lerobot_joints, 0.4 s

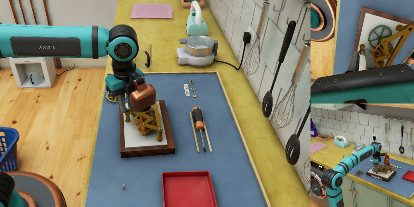R joints -4 -6 100 0 86 64, 594 43 106, 0 1 -100, 86 51 0, 17. Camera 654 -714 694, 3 79 -61, 100 -4 1
{"j1.pos": -4.4, "j2.pos": -6.1, "j3.pos": 100.2, "j4.pos": 0.4, "j5.pos": 85.7, "j6.pos": 63.7, "grip.pos": 16}

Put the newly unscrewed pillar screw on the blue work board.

{"j1.pos": -4.6, "j2.pos": -5.9, "j3.pos": 100.1, "j4.pos": -0.1, "j5.pos": 86.0, "j6.pos": 121.2, "grip.pos": 16}
